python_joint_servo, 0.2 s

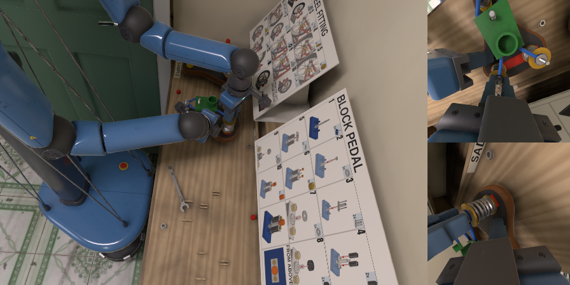R joints -17 1 88 30 -60 38, 498 15 63, 33 56 -76, -38 -66 -65, 0. L joints -23 25 75 0 -100 163, 548 19 123, 0 0 -100, 64 77 0, 18. Torso joints 815. Base. Camera 432 -544 865, 7 52 -85, 99 3 11
right.servo_j([-0.297, 0.021, 1.527, 0.528, -1.055, 0.672])
right.gripper.move(0.000)
left.servo_j([-0.398, 0.441, 1.305, 0.001, -1.744, 2.845])
left.gripper.move(0.018)
torso.move(0.815)
base.move(0.000, 0.000, 0.000)

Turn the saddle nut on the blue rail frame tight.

right.servo_j([-0.299, 0.023, 1.519, 0.523, -1.053, 0.672])
right.gripper.move(0.001)
left.servo_j([-0.398, 0.442, 1.304, 0.001, -1.743, 2.861])
left.gripper.move(0.000)
